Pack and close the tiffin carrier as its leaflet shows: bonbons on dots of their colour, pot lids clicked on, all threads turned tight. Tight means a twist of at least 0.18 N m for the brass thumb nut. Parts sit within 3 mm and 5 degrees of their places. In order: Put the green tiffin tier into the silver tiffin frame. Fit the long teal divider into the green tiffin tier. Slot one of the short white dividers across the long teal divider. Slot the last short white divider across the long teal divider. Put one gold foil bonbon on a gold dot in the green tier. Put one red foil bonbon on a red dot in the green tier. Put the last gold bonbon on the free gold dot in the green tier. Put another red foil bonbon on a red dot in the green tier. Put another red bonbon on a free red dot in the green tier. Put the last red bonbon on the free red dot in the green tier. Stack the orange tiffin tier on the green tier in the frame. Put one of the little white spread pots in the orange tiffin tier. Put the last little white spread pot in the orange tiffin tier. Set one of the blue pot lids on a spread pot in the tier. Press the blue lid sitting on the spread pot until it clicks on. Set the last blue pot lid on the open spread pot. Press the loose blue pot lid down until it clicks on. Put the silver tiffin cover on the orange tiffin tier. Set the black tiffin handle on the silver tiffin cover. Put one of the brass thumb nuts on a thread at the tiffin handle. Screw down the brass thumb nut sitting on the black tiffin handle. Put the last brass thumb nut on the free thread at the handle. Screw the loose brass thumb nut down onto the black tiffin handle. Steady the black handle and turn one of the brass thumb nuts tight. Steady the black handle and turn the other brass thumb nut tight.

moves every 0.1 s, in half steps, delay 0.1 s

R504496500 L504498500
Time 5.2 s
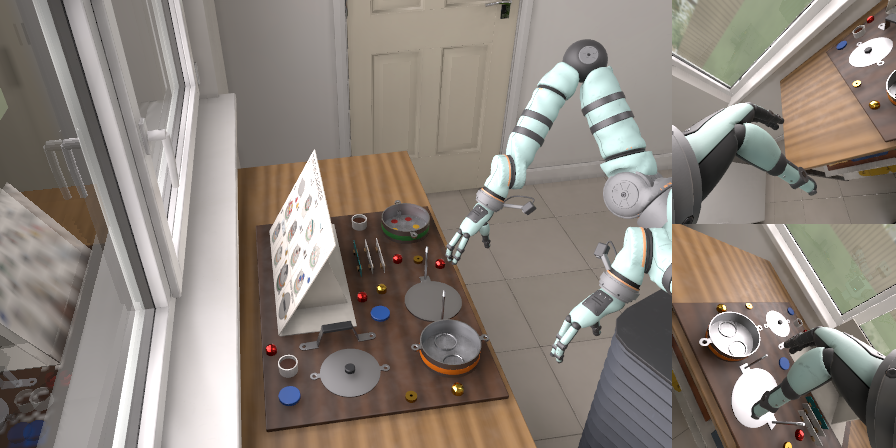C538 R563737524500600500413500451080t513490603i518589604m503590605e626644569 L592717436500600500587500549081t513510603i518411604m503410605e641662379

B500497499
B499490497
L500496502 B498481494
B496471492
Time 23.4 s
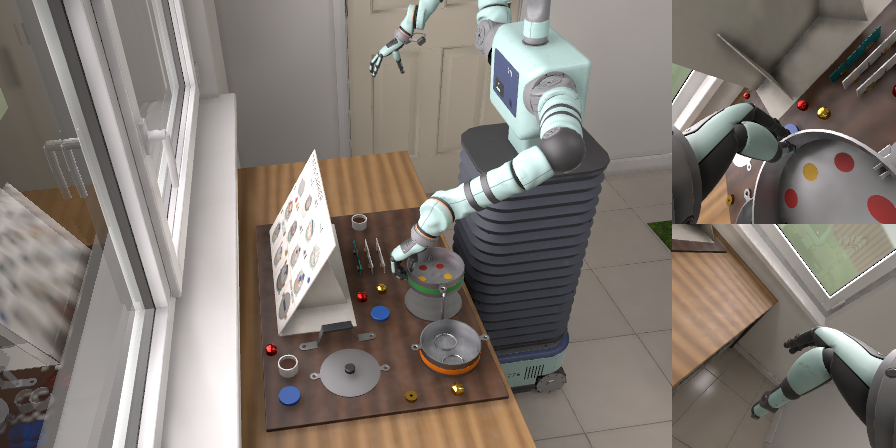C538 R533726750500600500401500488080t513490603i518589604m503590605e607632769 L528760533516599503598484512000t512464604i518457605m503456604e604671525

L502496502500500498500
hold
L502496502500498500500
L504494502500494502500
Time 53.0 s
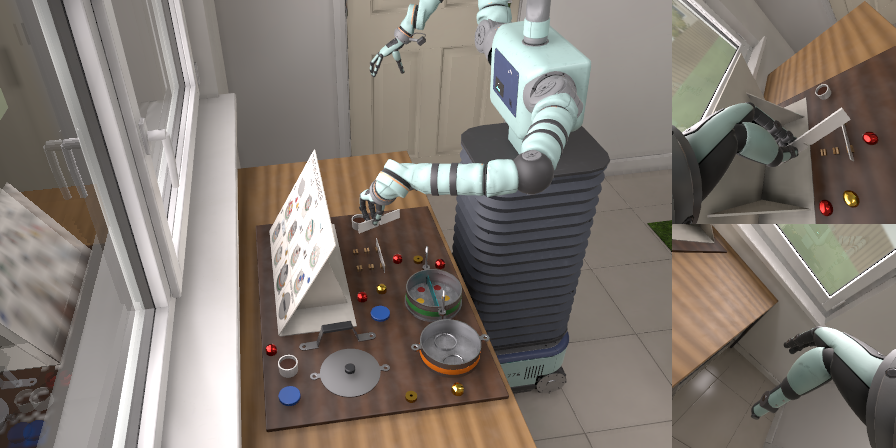C538 R533726750500600500401500488080t513490603i518589604m503590605e608632769 L512742558500600501556501417000t512469604i520459605m505456605e595688527

L567546431498536500500e525512490
L572550443500536498500
L575556454500536498500
L576558470498536500500
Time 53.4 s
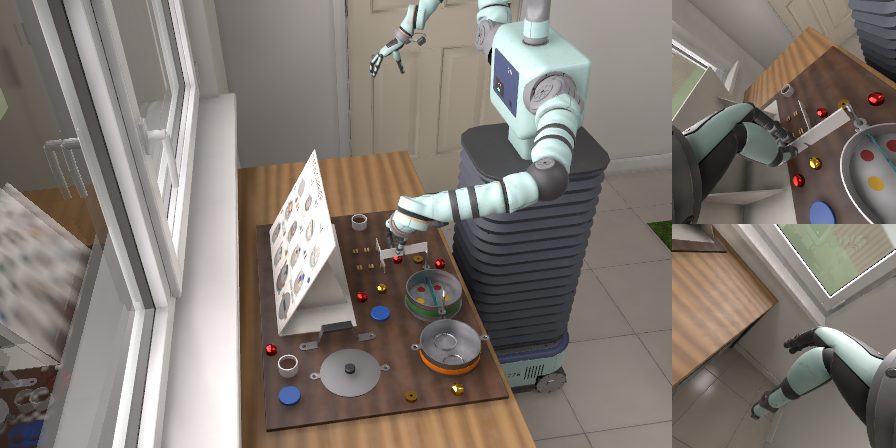C538 R533726750500600500401500488080t513490603i518589604m503590605e607632769 L525752544500600501535501406000t512469604i520459605m505456605e600691525

L573562487498532500500
L552554500500522498500
L531540506500514498500
L512522505
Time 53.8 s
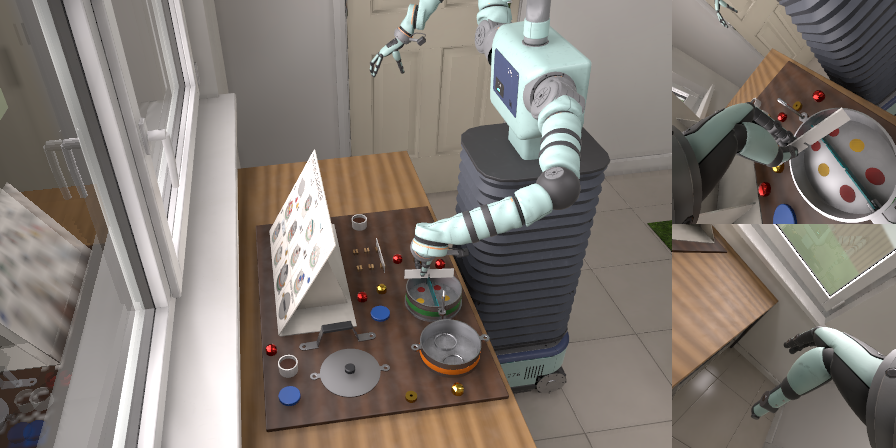C538 R533725750500600500401500488080t513490603i518589604m503590605e607632769 L539765540500600501513501401000t512469604i520459605m505456605e606695524

L504506502
hold
hold
L502496502500494500500
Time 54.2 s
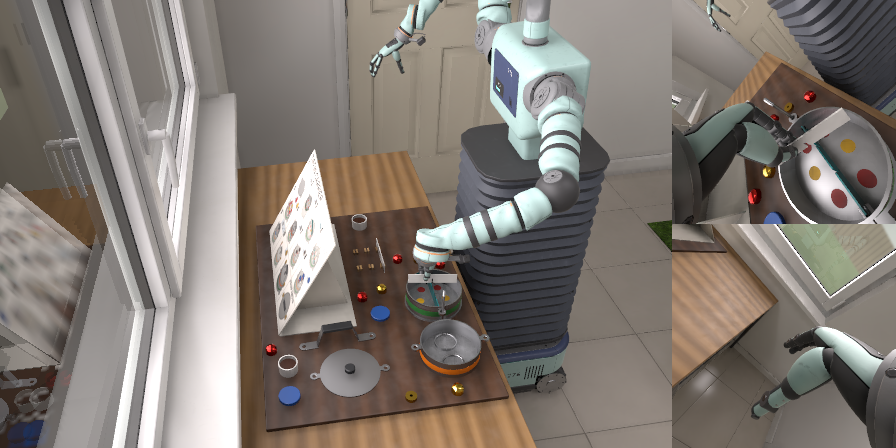C538 R533726750500600500401500488080t513490603i518589604m503590605e607632769 L540768541501600500510500401000t512469604i520459605m505456605e606697524

L500496502500488502500
L502496502500486502500
L502496502500484500500
L502496504500484500500
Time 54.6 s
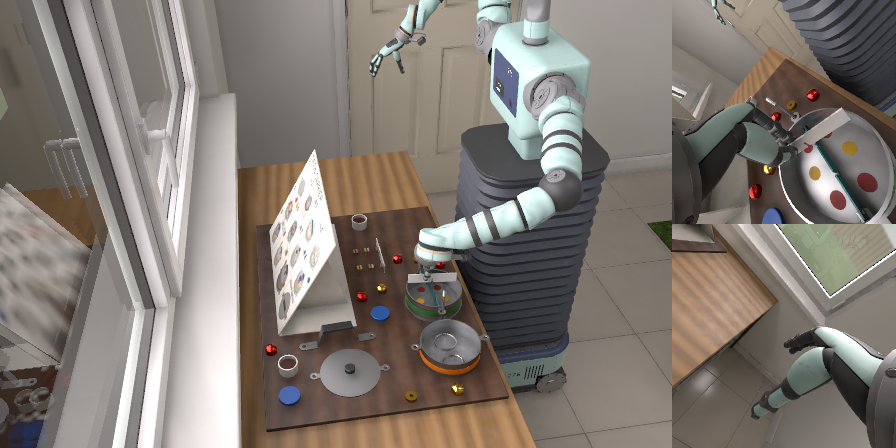C538 R533726750500600500401500488080t513490603i518589604m503590605e607632769 L541768541500600500519500402000t512469604i520459605m505456605e609696524

L502498504500486502500
L502506502
L500512500502498500500
L500516500
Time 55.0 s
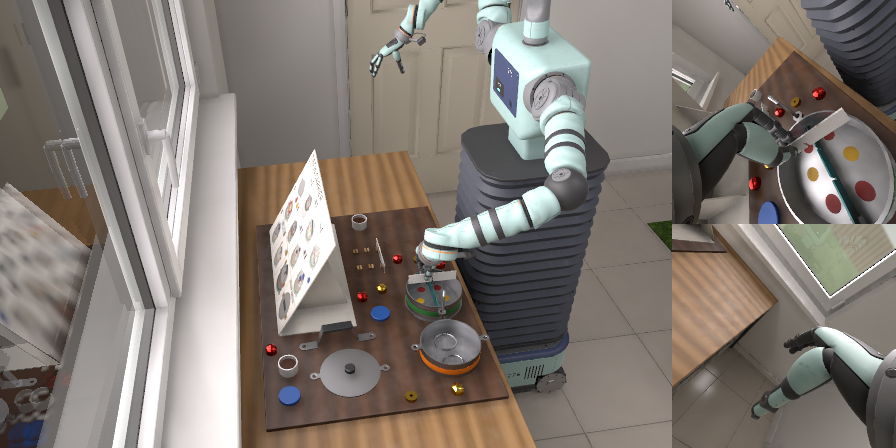C538 R533726750500600500401500488080t513490603i518589604m503590605e607632769 L541769541499600500527500404000t512469604i520459605m505456605e610696523

L502516502
L502512502
L502504500
L502500500
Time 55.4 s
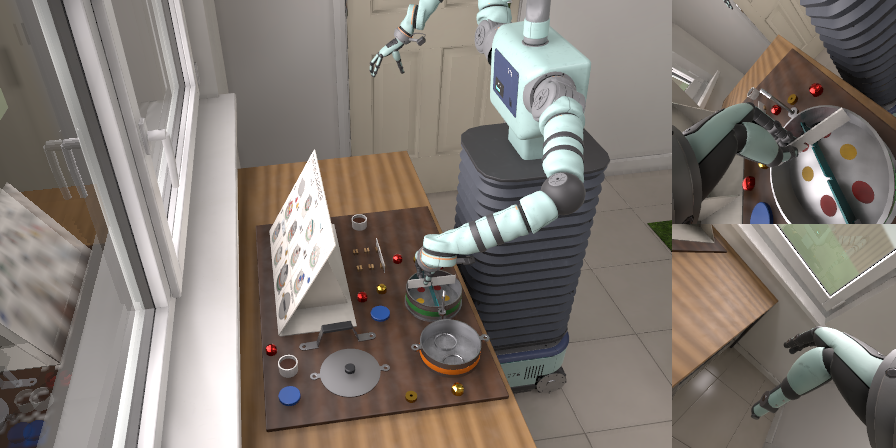C538 R533726750500600500401500488080t513490603i518589604m503590605e607632769 L540773541500600501527501404000t512469604i520459605m505456605e609698524

L502500502
L502500502
L502500500
hold
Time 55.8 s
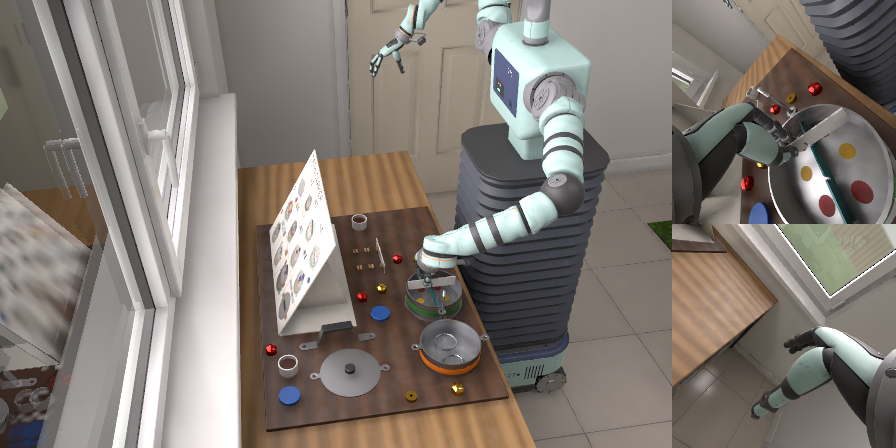C538 R533726750500600500401500488080t513490603i518589604m503590605e607632769 L540773541500600501527501404000t512469604i520459605m505456605e609699524

L502500502
L502500502
L502500500e496496500
hold
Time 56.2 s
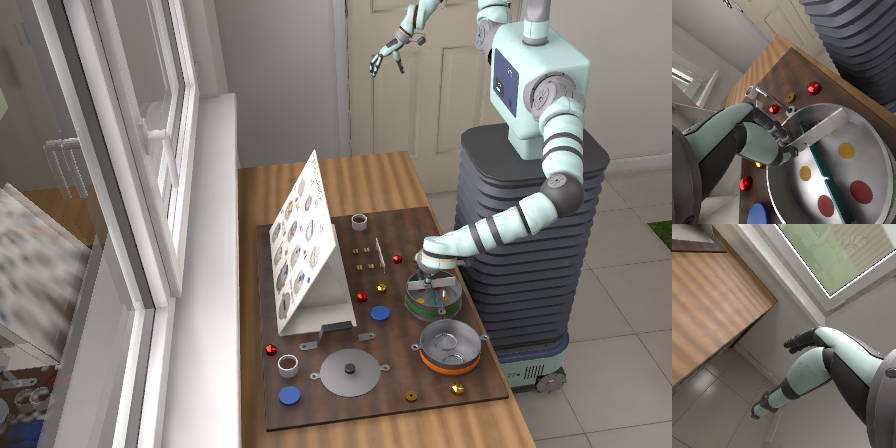C538 R533726750500600500401500488080t513490603i518589604m503590605e607632769 L541774541500600501527501404000t512469604i520459605m505456605e609699524

hold
L500498502
hold
hold
L502500500
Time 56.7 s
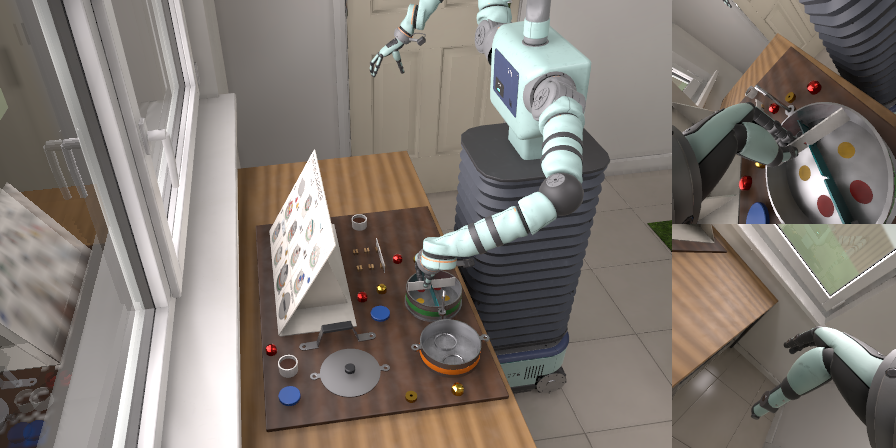C538 R533726750500600500401500488080t513490603i518589604m503590605e607632769 L540774541500600501527501404000t512469604i520459605m505456605e608699524

L502504500
L502506502
L502504502
L502502502
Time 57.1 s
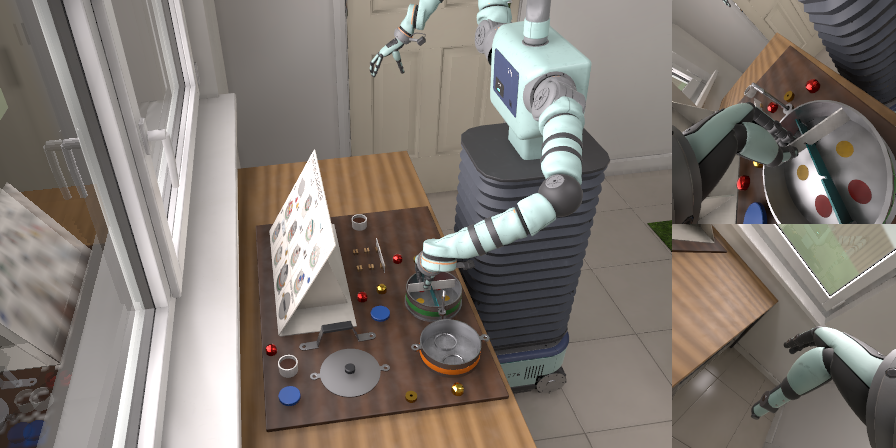C538 R533726750500600500401500488080t513490603i518589604m503590605e607632769 L540776541500600501527501404000t512469604i520459605m505456605e608700524

L502502500
L502500500
hold
L502500500
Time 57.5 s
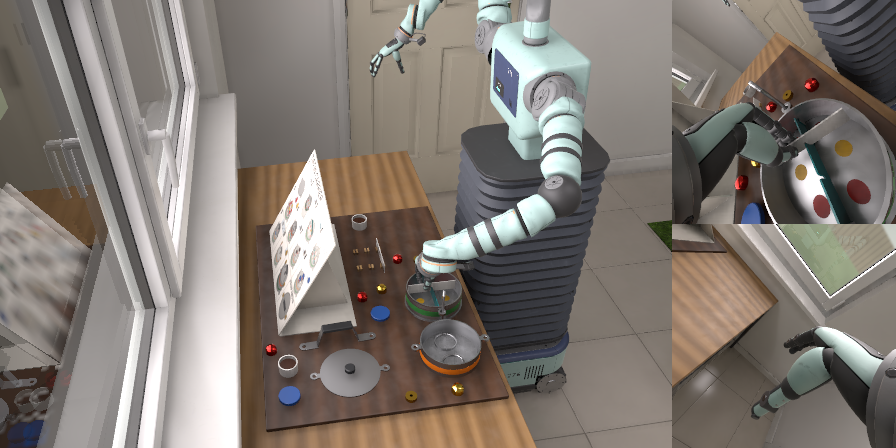C538 R533726750500600500401500488080t513490603i518589604m503590605e607632769 L540777541500600501527501404000t512469604i520459605m505456605e608700524

L502502500
L502504502
L502506502
L502508500
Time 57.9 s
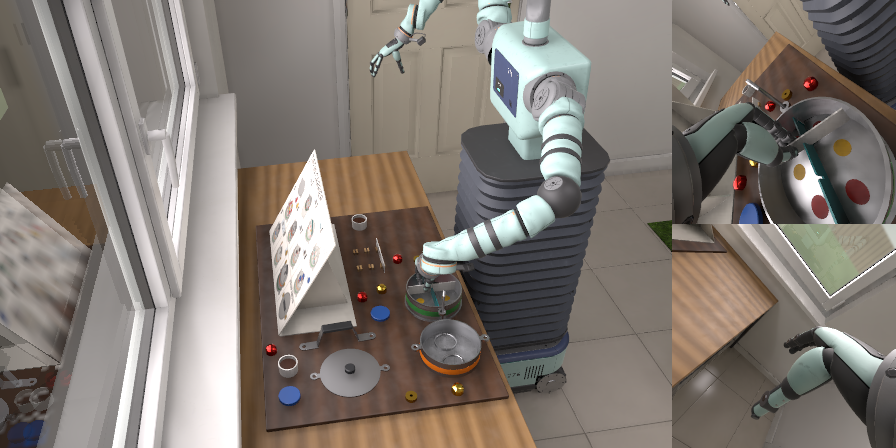C538 R533726750500600500401500488080t513490603i518589604m503590605e607632769 L540778541500600501527501404000t512469604i520459605m505456605e608701525

L502508500
L502504502
hold
hold
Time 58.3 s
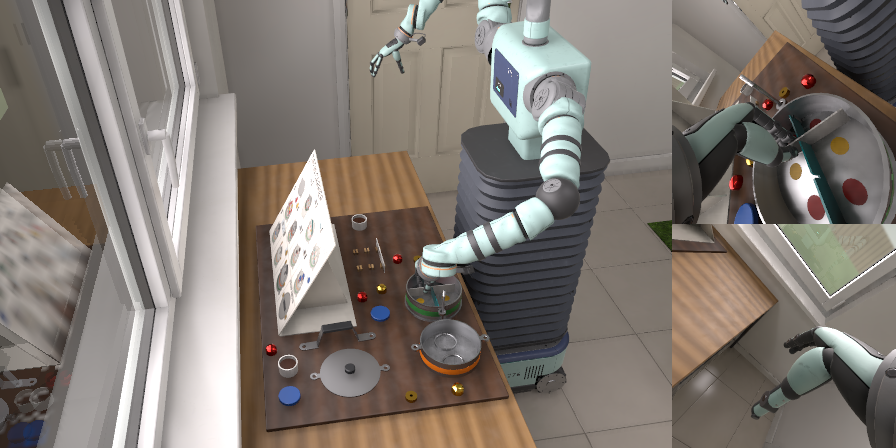C538 R533726750500600500401500488080t513490603i518589604m503590605e607632769 L541780541500600501527501404000t512469604i520459605m505456605e608702525

L502496500504498502500
L502494498508498503500
L502496498508500501500
Li499500500
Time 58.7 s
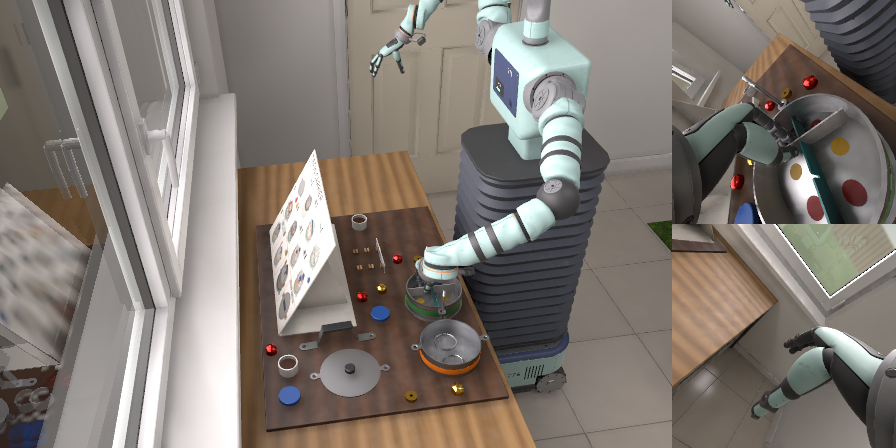C538 R533726750500600500401500488080t513490603i518589604m503590605e607632769 L541779541499600506527506404000t512469604i520459605m505456605e608703525

Lt500499500i500499500m500501500
Lt500501500m500499500
Lt500502500i500499500m500498500
Lt500502500i500497501m500497500
